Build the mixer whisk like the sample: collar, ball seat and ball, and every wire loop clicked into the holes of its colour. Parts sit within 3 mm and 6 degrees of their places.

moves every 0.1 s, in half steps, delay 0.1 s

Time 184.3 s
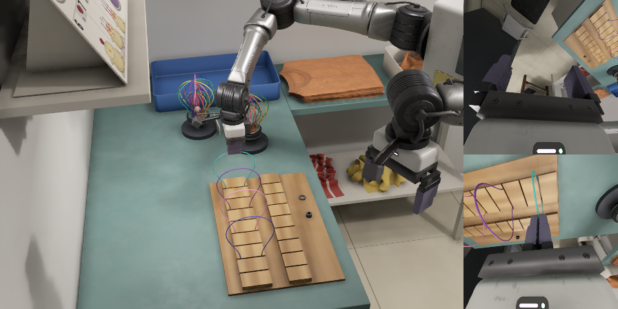C537 R489748583500600500485500599002e523667649 L562662438500600500439500580094e642632444

R500474500
R501446501
R502418509
R502400517e519468537
R504392526500498500500e523466541
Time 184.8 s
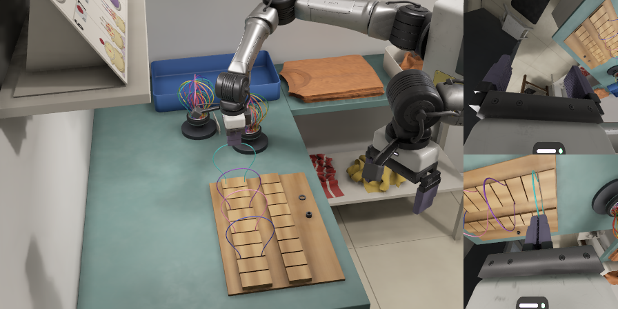C537 R489738584500600500485500599001e524664652 L562662438500600500439500580094e642632444

R506394537501496499500
R510402553501494499500
R513410566500494500500
R515422580500494500500
R516436590501492499500
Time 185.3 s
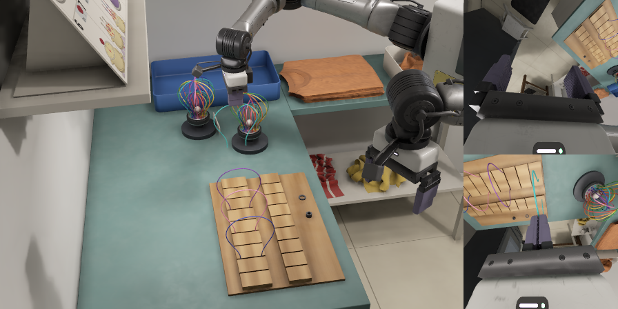C537 R491711595499600500481500598001e532659666 L562662438500600500439500580094e642632444

R518452599501492499500
R518462605501492499500
R520474610501490499500
R519484612500490500500
R520492610500490500500
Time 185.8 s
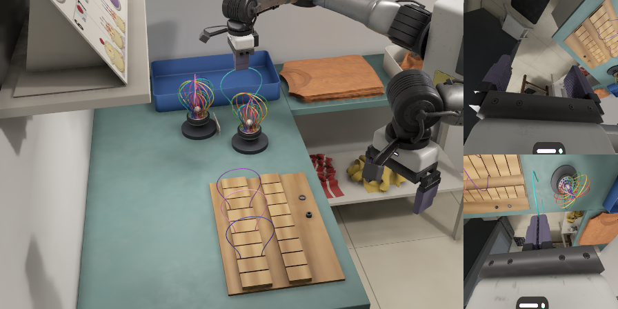C537 R496699621500600500473500596001e546667683 L562662438500600500439500580094e642632444

R519496606501492499500e557552540
R516498587501494499500
R510498563500496500500
R505500533
R502500511501498499500
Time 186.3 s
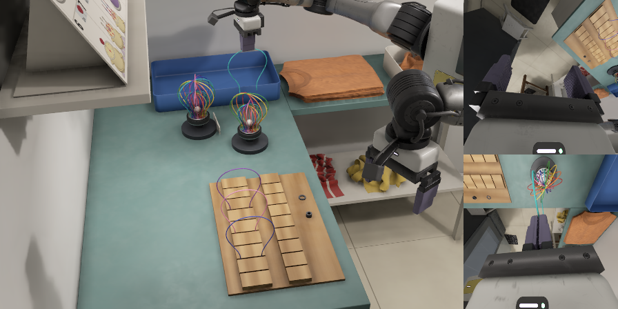C537 R500697644500600499467501594001e560679693 L562662438500600500439500580094e642632444

hold
hold
R497526503
R497556503
R499582501
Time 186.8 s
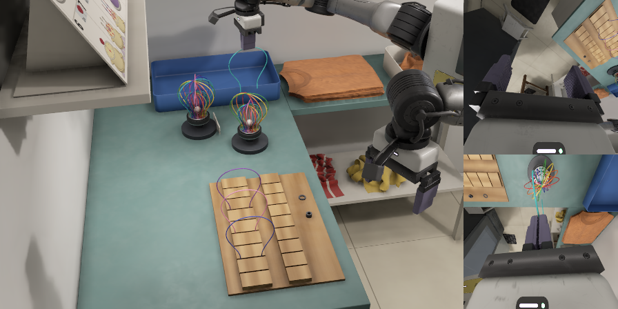C537 R500699646500600500466500594001e561679694 L562662438500600500439500580094e642632444

R500594500
R500600500e518516508
R500598500
R500586500
R501570501
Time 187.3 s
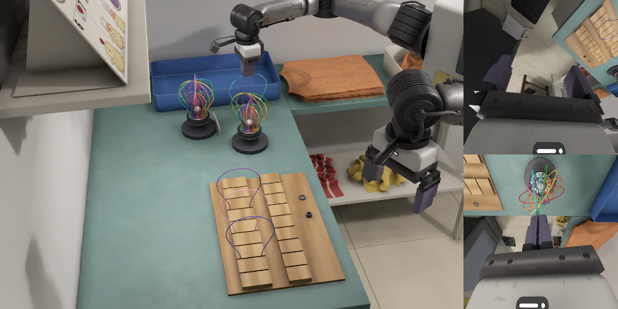C537 R500723646501600500466500594001e564682695 L562662438500600500440500580094e642632444

R500548500
R500530500
R500522500
R501520499
R503520497
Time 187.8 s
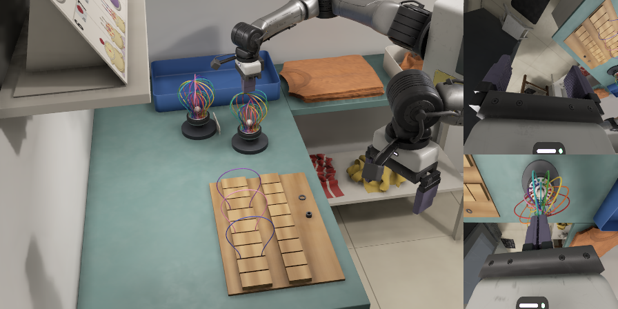C537 R500735646500600500466500594001e565681696 L562662438500600500439500580094e642632444

R503518497
R504520499
R507516499500500500500
R506510500
R504502502
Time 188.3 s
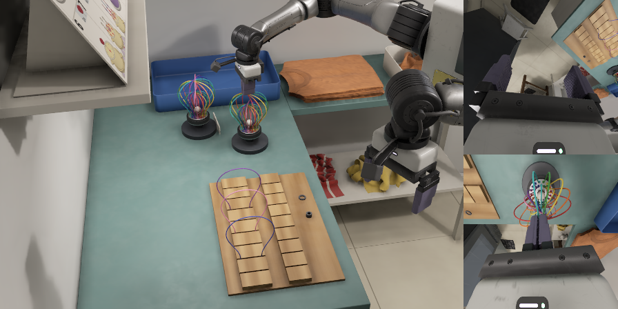C537 R500737646499600500466500594001e564681695 L562662438500600500439500580094e642632444

R501496501
R500492500
R499490501
hold
hold
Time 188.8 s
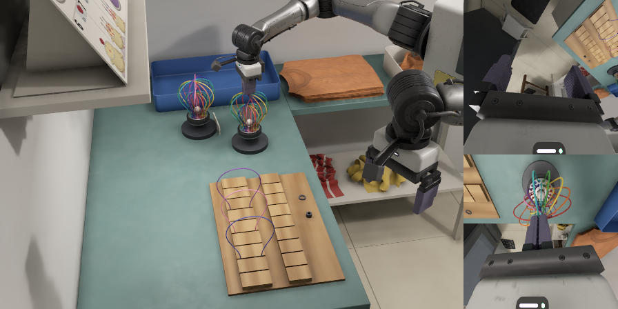C537 R500736646500600500466500594001e565681696 L562662438500600500439500580094e642632444

hold
R500502500
R500506500500500500512
R500506500
hold
hold
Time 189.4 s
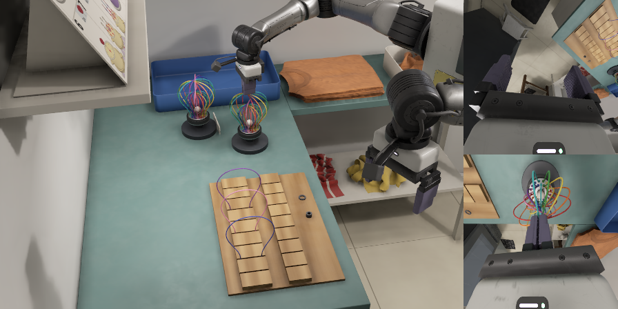C537 R500736646500600500466500594004e564681696 L562662438500600500439500580094e642632444

R500498500
R500486497
R499476493500500500520
R499480477500502500500
R500492457
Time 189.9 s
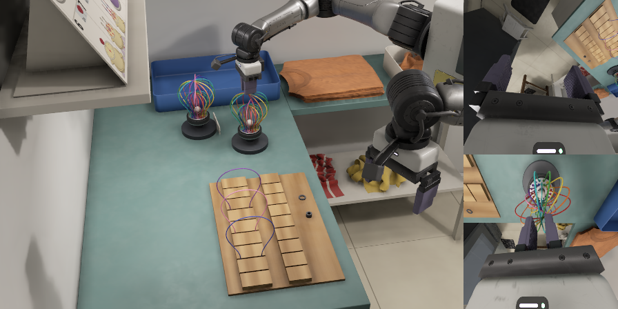C537 R500734645500600500466500594022e564680695 L562662438500600500439500580094e642632444

R501502429500502500500
R500506409500504500500
R498506395500504500500
R500506391500504500500
R501506390500504500500
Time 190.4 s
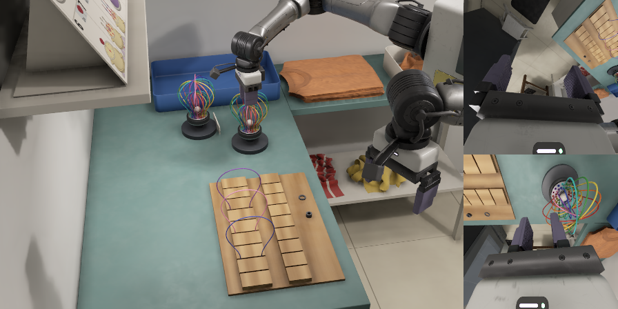C537 R500734627500600500469500595033e552673688 L562662438500600500439500580094e642632444

R501508390500504500500
R500506391500504500500
R500506391497504500500
R500506391497504500500
R500506391500504500500
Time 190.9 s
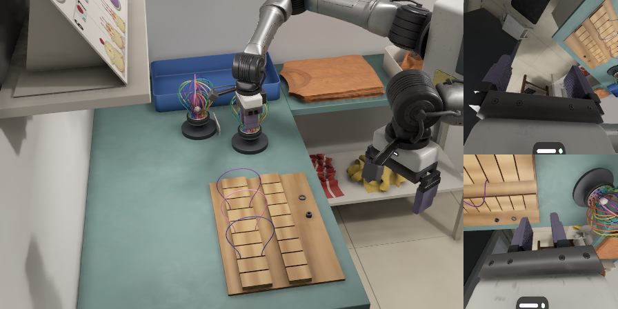C537 R500736598500600500473500596033e533665668 L562662438500600500439500580094e642632444

R498506389500506500500
R500506388
R501508390500504500500
R500506391499504501500
R500508391499504501500
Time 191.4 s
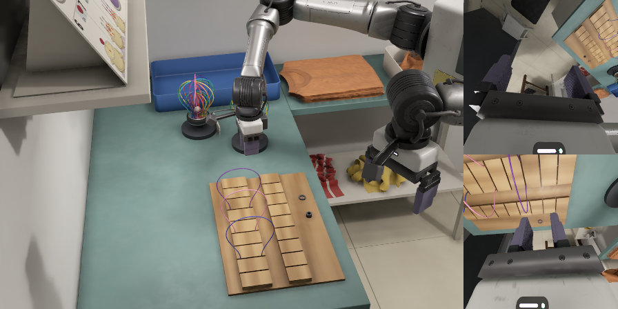C537 R500738569500600501477499597033e521662642 L562662438500600500439500580094e642632444

R500506391499504501500e482500395
R500506391500504500500e488502393
R500506391500504500500e495504395
R501508392500504500500
R501506392499504501500
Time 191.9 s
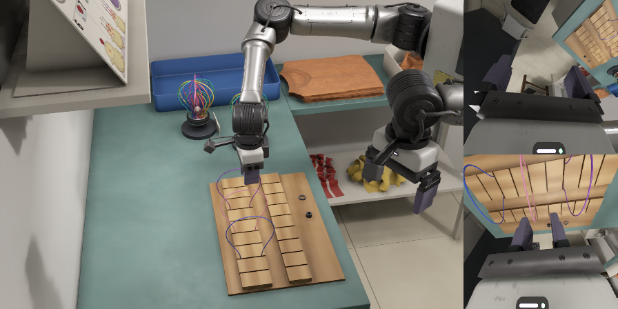C537 R500739540500600500481500598033e517663614 L562662438500600500439500580094e642632444

R499506397499504501500
R500506406500504500500
R501512429500504500500
R500518455
R499528477
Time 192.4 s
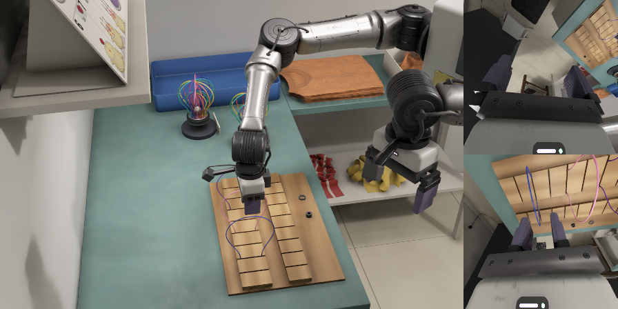C537 R500741515500600500484500599033e520668590 L562662438500600500439500580094e642632444

R498532491
R499524499
hold
hold
R500500500
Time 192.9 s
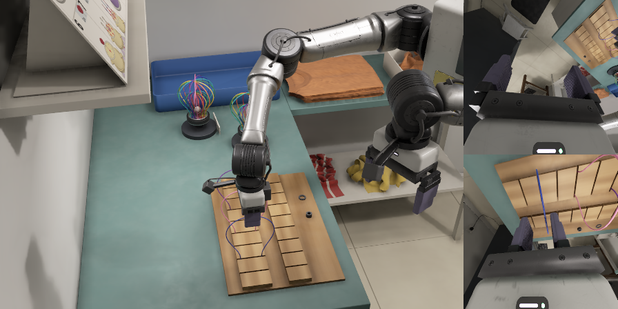C537 R500747512500600500485500599033e521672586 L562662438500600500439500580094e642632444

R500500500500500500480
R500502500
R499502499500500500467
hold
R500500500
hold
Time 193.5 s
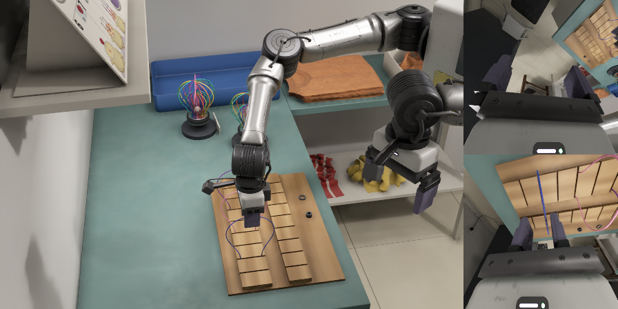C537 R500747512500600500485500599033e521672585 L562662438500600500439500580094e642632444

hold
hold
hold
hold
R500496500
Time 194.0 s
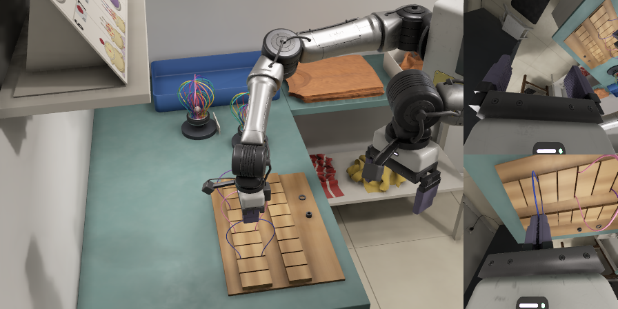C537 R500747512500600500485500599002e521672585 L562662438500600500439500580094e642632444

R500474500
R500446500
R499414501
R500396503500502500500e499434517
R500386506500504500500
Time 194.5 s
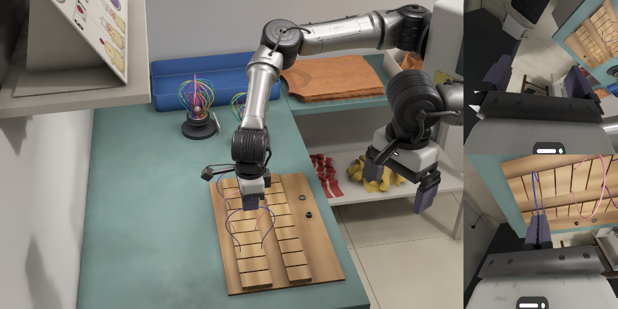C537 R500734512500600500485500599001e520666587 L562662438500600500439500580094e642632444

R499386511500508500500
R500388524501512499500
R499392533500518500500
R499402544500524500500
R501414552500530500500
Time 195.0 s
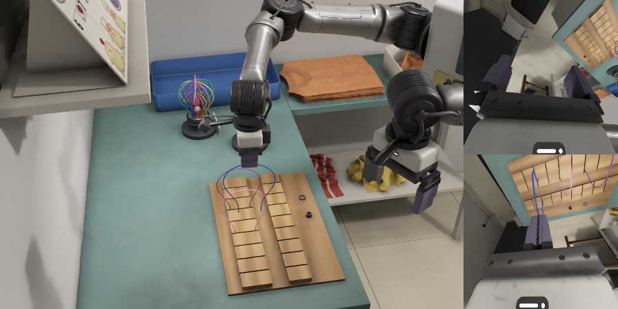C537 R500705518499600500496500600001e520650595 L562662438500600500439500580094e642632444

R500432564501534499500
R500452569501538499500e503468567
R500472572501538499500e504476571
R501482571500538500500e504484571
R501494571500540500500e504494571
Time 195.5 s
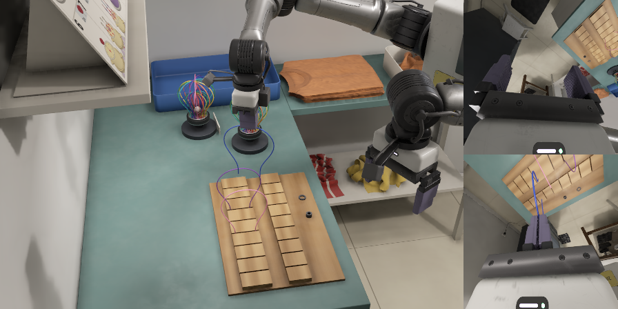C537 R500691535500600500527500596001e521640612 L562662438500600500439500580094e642632444

R501498571500540500500e506498570
R500502572501538499500e507502568
R499502571500538500500e509504567
R499504571500540500500e510508569
R501504571500540500500e513508569
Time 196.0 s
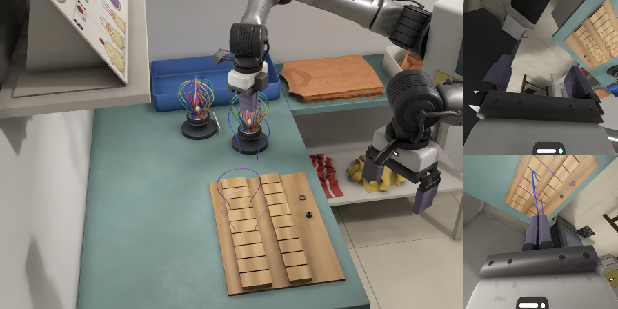C537 R500691554499600500559501580001e523640630 L562662438500600500439500580094e642632444

R501504571500538500500
R501504571501538499500
R500504572501540499500
R499504571500540500500
R499504571500538500500
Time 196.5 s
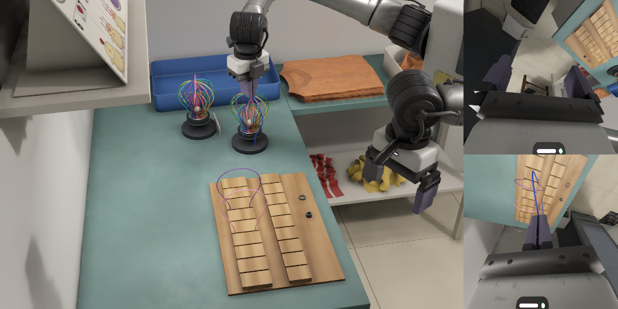C537 R500692572500600500584500554001e526643648 L562662438500600500439500580094e642632444

R501502571500538500500
R501502571500538500500
R501502571500538500500
R500504572501540499500
R501504571501540499500
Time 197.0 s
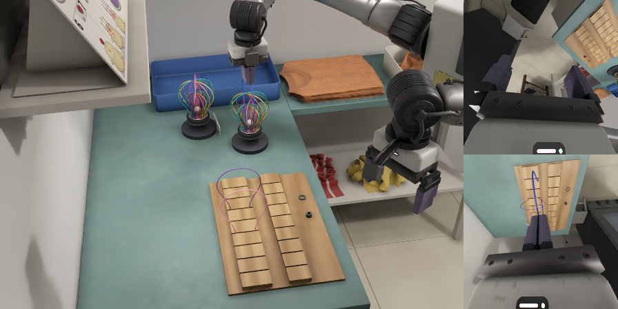C537 R500693591500600500598500522001e533651664 L562662438500600500439500580094e642632444

R499504571500538500500
R500504569500538500500
R500504572500540500500
R501504571500540500500
R501504571500538500500
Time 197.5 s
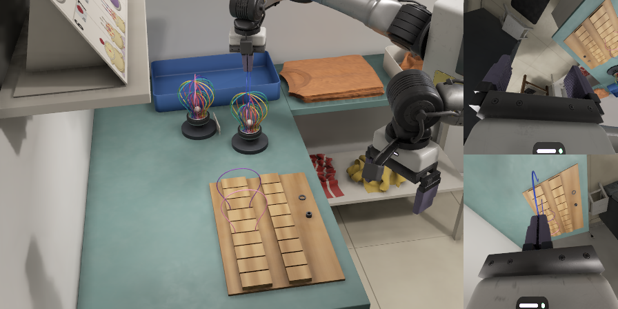C537 R500694610500600499599500486001e541660677 L562662438500600500439500580094e642632444

R500502569501538499500
R499502571501538499500
R500504572500538500500
R500504572500540500500e535546528
R501504571501540501500
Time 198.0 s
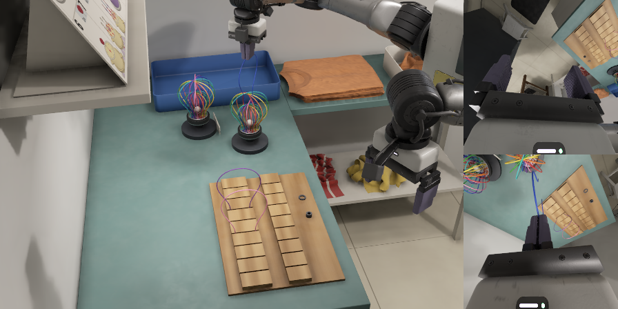C537 R500695628500600499588500453001e551671687 L562662438500600500439500580094e642632444

R500504569503538500500
R500502567501536499500
R500504554500530500500e529512517
R501502537500522500500e525502516
R500500518e514496509
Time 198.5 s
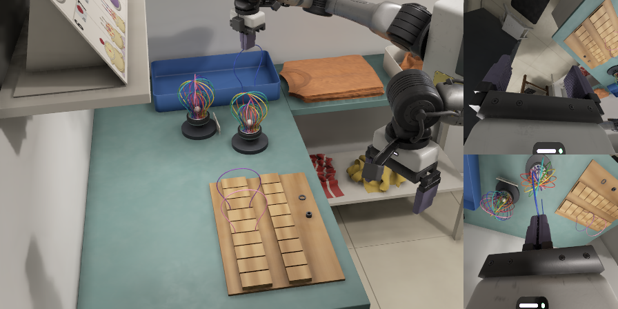C537 R500696645500600500569500428001e559679692 L562662438500600500439500580094e642632444

hold
hold
R500500500
R500504500
R500526500
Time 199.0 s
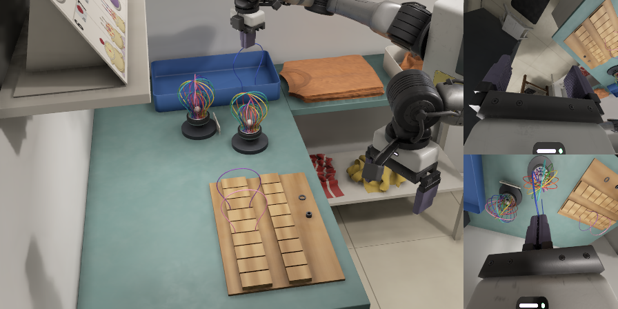C537 R500696646500600500567500426001e560679693 L562662438500600500439500580094e642632444

R501554499e518502511
R501580499
R501594499
R500600500
R500600500e514512507
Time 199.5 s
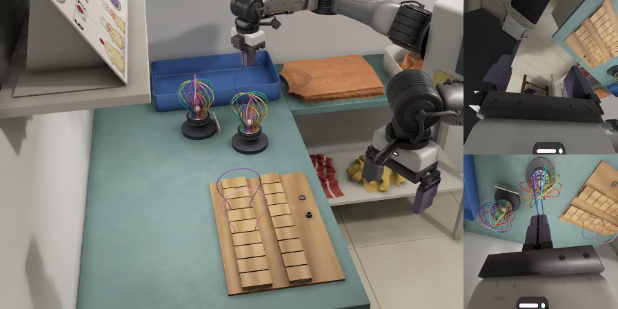C537 R500714646500600500568500426001e564679695 L562662438500600500439500580094e642632444

R500588500
R500572500
R500550500
R500532500
R500522500
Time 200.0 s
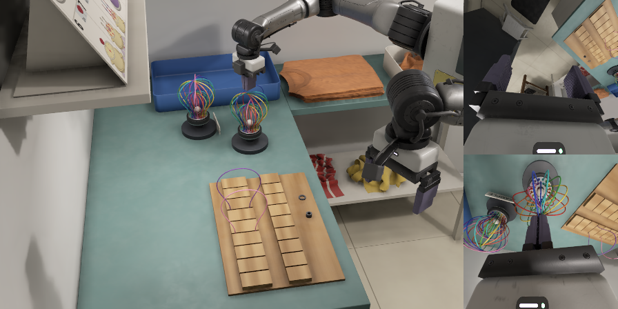C537 R500733646500600500567500426001e565680696 L562662438500600500439500580094e642632444

R503520500
R503520500
R503520500
hold
hold
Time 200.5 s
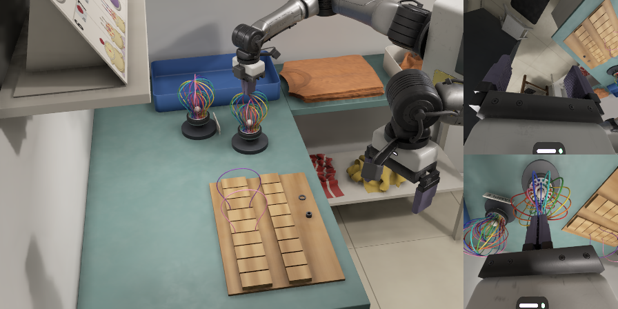C537 R500736646500600500568500426001e565680696 L562662438500600500440500580094e642631444

R504508502
R501500501
R501496501
R501490501
hold
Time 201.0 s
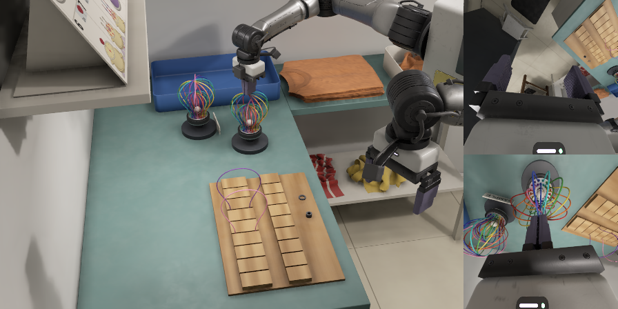C537 R500736646500600500567500426001e565680696 L562662438500600500439500580094e642632444

hold
hold
R499500499
R497504500500500500512
R499504501
hold
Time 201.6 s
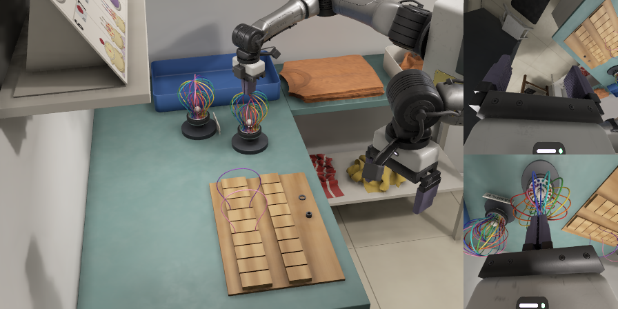C537 R500736646500600500567500426001e565680696 L562662438500600500439500580094e642632444

hold
hold
hold
R501498499
R500482497e499506499
R500468494500496500520e499506499
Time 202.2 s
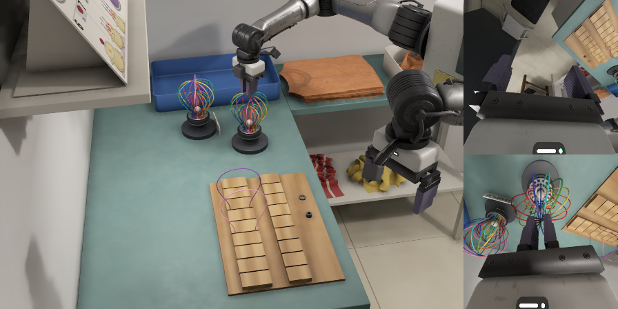C537 R500735646500600500567500426013e565680696 L562662438500600500439500580094e642632444

R498472486500488500500e495502497
R497486479500482500500
R496498469500474500500
R498504462501466499500
R497506454500462500500
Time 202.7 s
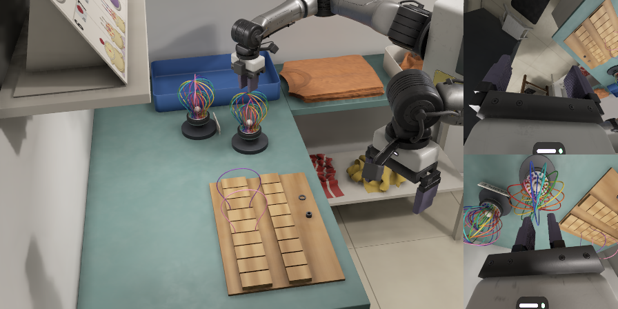C537 R500730642500600500576500435029e562679695 L562662438500600500439500580094e642632444

R494506454500462500500
R494506454500462500500
R496506456500460500500
R497506454500460500500
R497508454500462500500
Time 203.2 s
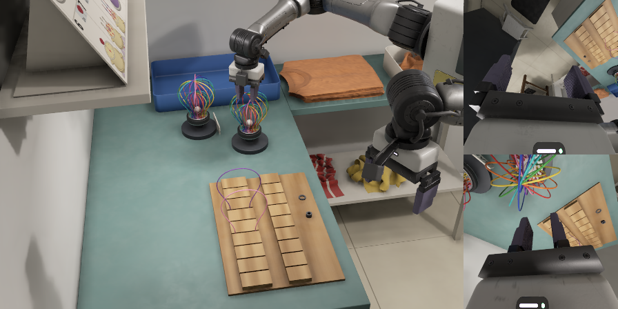C537 R499732630500600500594500465033e554674689 L562662438500600500439500580094e642632444

R496508453500462500500
R494506454500462500500
R494506454500460500500
R496506456499462499500
R497506454497462500500
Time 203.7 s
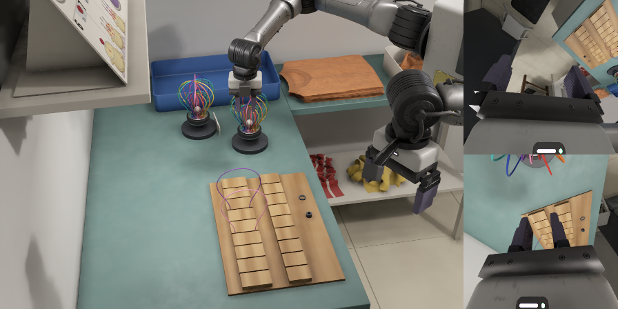C537 R498734618500600501600500500033e545670682 L562662438500600500439500580094e642632444

R497506454499462501500
R497506454500460500500
R494506454500462500500
R494506454500462500500
R497506454500462500500
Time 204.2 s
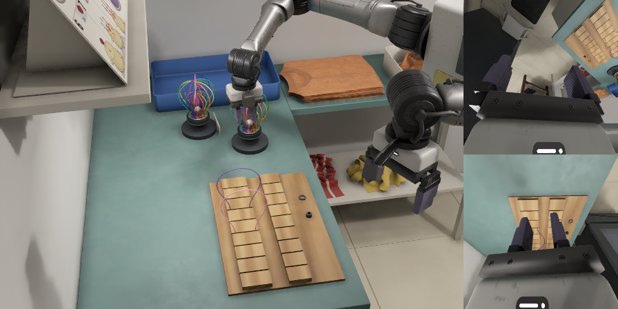C537 R497736606500600500594500535033e537667673 L562662438500600500439500580094e642632444

R497506454500460500500
R496508456500462500500
R496506456500462500500
R496506456500462500500
R494506454500462500500
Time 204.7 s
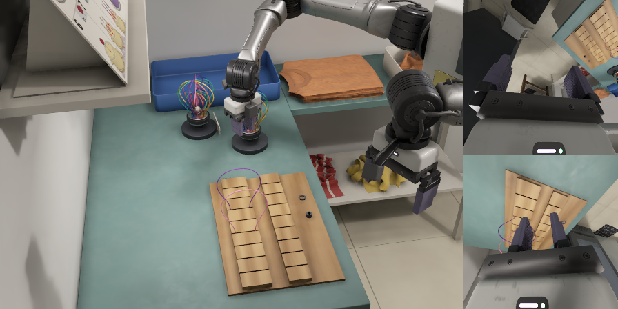C537 R496738594500600500576500565033e530665663 L562662438500600500439500580094e642632444

R496506453500462500500
R497506454500460500500e480492459
R497506454500460500500e480492456
R496506456500462500500e483492459
R494508454500462500500
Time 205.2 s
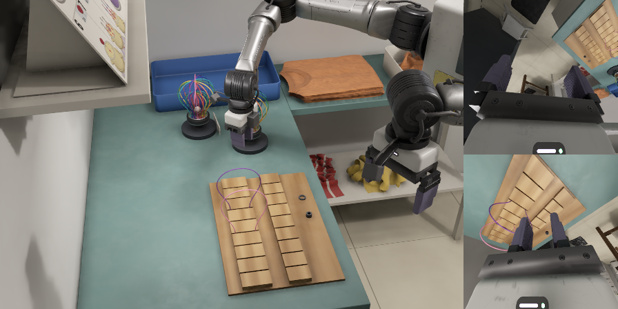C537 R495739582500600501548499587033e524664652 L562662438500600500439500580094e642632444

R496508456500462500500
R497506454499462499500
R497506454497462500500
R496506453499460501500
R496506456500462500500
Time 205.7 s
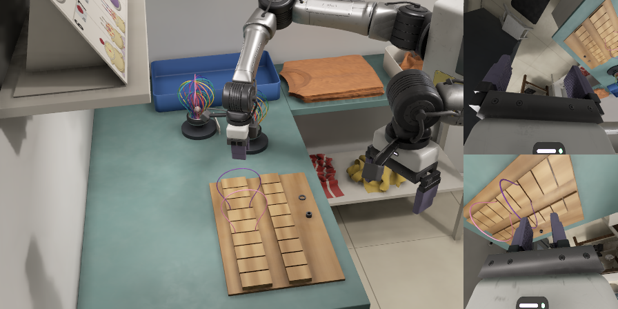C537 R494741570500600500516500599033e520664641 L562662438500600500439500580094e642632444

R496506456500464500500
R496506466500470500500
R497508476500478500500
R499518487500488500500
R500526494
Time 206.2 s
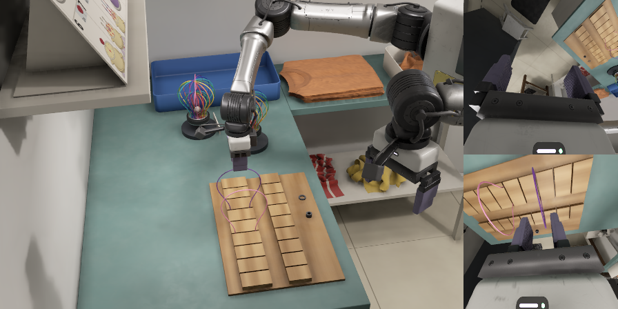C537 R493743561500600500486500599033e518665632 L562662438500600500439500580094e642632444

R500520500e499500493
R500508500e500494497
Re500500500
hold
hold
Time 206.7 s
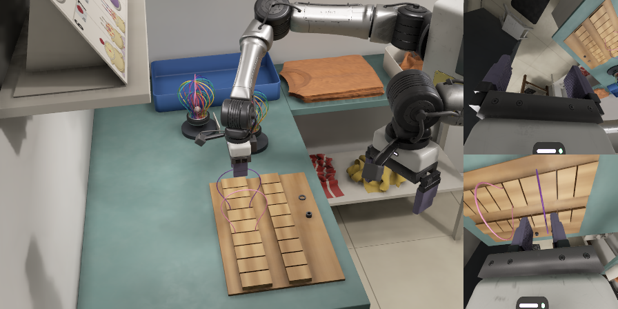C537 R493746560500600500484500599033e518666630 L562662438500600500439500580094e642632444

R499500499500500500480
R499500499500500500467
hold
hold
hold
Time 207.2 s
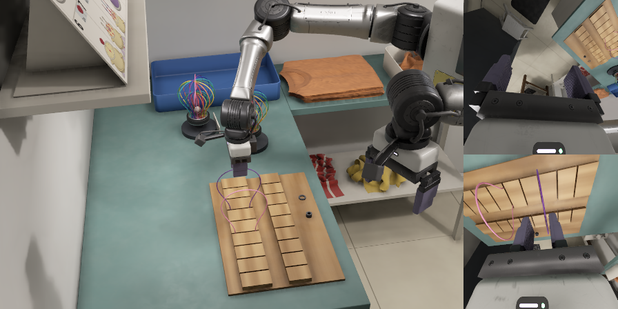C537 R492746560500600500484500599025e518666630 L562662438500600500439500580094e642632444

hold
hold
R499496499
R499476499
R500448500
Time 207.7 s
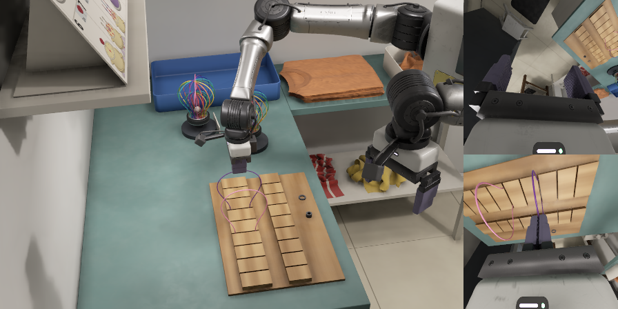C537 R492746560500600500485500599001e518666630 L562662438500600500439500580094e642632444

R499418501
R499400501e507454517
R500390503500502500500e510450520
R502388506500504500500e510452518
R502388511500508500500
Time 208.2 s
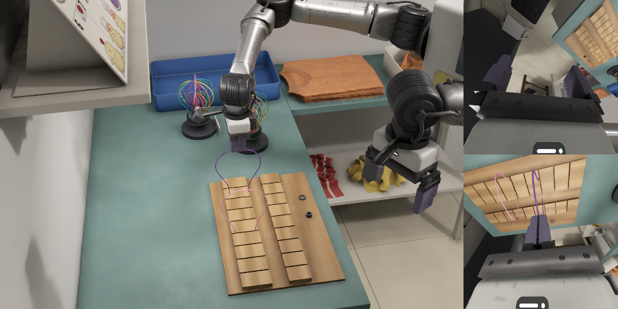C537 R492725560500600500485500599001e519657634 L562662438500600500439500580094e642632444

R502390517500512500500
R501398526500520500500
R504406534501526499500
R505422541501530499500
R504438547500534500500e519480539
